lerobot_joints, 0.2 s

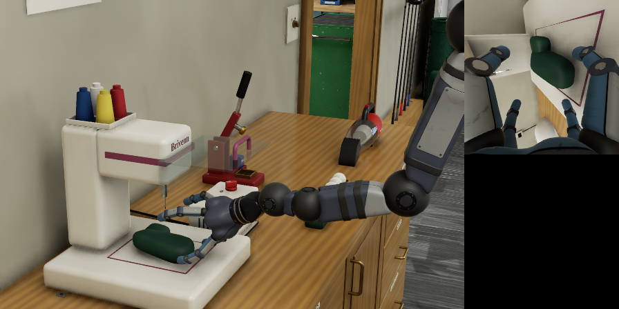R joints -39 11 77 14 -26 -134, 494 299 135, 81 36 -47, -59 51 -63, 131, tips 0 -74 147, 73 0 147, 0 72 147, -74 0 147. Torso joints 599. Base. Camera -768 1136 807, 75 -58 -31, -61 -80 1
{"j1.pos": -38.7, "j2.pos": 10.6, "j3.pos": 76.8, "j4.pos": 14.4, "j5.pos": -25.6, "j6.pos": -134.4, "grip.pos": 87, "thumb_x.pos": 0.0, "thumb_y.pos": -74.3, "thumb_z.pos": 146.7, "index_x.pos": 72.6, "index_y.pos": -0.3, "index_z.pos": 146.8, "middle_x.pos": -0.4, "middle_y.pos": 72.4, "middle_z.pos": 147.0, "ring_x.pos": -74.0, "ring_y.pos": 0.4, "ring_z.pos": 146.9, "t1.pos": 598.6, "forward.pos": 0.0, "left.pos": 0.0, "turn_left.pos": 0.0}

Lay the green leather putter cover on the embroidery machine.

{"j1.pos": -41.4, "j2.pos": 3.1, "j3.pos": 88.2, "j4.pos": 17.7, "j5.pos": -29.2, "j6.pos": -135.6, "grip.pos": 87, "thumb_x.pos": 0.0, "thumb_y.pos": -74.3, "thumb_z.pos": 146.7, "index_x.pos": 72.9, "index_y.pos": -1.0, "index_z.pos": 146.8, "middle_x.pos": -1.0, "middle_y.pos": 72.6, "middle_z.pos": 147.1, "ring_x.pos": -74.3, "ring_y.pos": 0.4, "ring_z.pos": 146.8, "t1.pos": 598.6, "forward.pos": 0.0, "left.pos": 0.0, "turn_left.pos": 0.0}
